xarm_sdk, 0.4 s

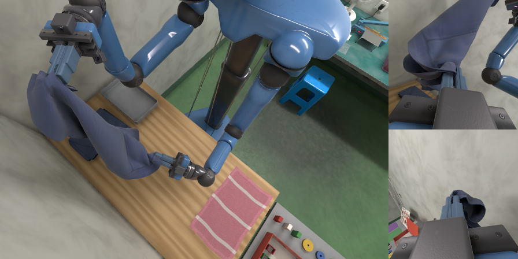R 644 -73 863, 76 65 7, 65 -76 0, 3. L 595 76 451, 36 -88 32, -87 -19 46, 7. Base. Camera 661 252 1178, -32 -18 -93, -66 75 8
right.set_servo_cartesian([643.5, -73.4, 862.7, -4.0, -86.1, -135.4])
right.set_gripper_position(27)
left.set_servo_cartesian([595.0, 76.1, 451.1, 55.5, -56.0, 51.9])
left.set_gripper_position(67)
base.move(0.0, 0.0, 0.0)

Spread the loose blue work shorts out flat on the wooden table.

right.set_servo_cartesian([642.4, -108.5, 830.9, -2.2, -86.8, -137.7])
right.set_gripper_position(0)
left.set_servo_cartesian([598.1, 97.7, 478.3, 54.2, -67.5, 60.3])
left.set_gripper_position(61)
base.move(-0.1, 0.0, 0.0)
